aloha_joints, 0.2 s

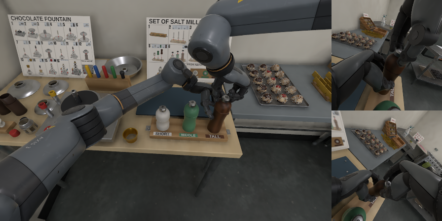R joints 118 63 -110 106 -88 98 -44, 489 -187 1050, 1 1 -100, 19 -98 -1, 31, tips 17 23 124, 26 71 124, 6 71 124, -13 40 67. L joints 65 13 -61 47 -54 69 156, 494 -190 967, -73 -31 -61, -38 92 -1, 38, tips 17 -17 123, 26 -74 125, 6 -71 124, -14 -43 56. Torso joints 643. Base. Head 0 49. Camera 128 0 1396, 66 0 -75, 0 -100 0
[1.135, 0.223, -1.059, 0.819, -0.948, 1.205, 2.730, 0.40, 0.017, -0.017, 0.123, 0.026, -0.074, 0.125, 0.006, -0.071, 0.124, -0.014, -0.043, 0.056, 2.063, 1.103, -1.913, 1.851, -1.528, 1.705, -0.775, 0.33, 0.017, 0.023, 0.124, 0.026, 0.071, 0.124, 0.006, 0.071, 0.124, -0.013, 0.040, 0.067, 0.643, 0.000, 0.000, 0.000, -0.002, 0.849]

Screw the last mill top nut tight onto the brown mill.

[1.136, 0.221, -1.058, 0.820, -0.947, 1.204, 2.730, 0.24, 0.019, -0.033, 0.121, 0.025, -0.066, 0.124, 0.006, -0.067, 0.123, -0.013, -0.042, 0.057, 2.063, 1.105, -1.913, 1.852, -1.528, 1.705, -0.771, 0.33, 0.016, 0.022, 0.123, 0.025, 0.071, 0.124, 0.006, 0.071, 0.124, -0.013, 0.040, 0.067, 0.644, 0.000, 0.000, 0.001, -0.002, 0.850]
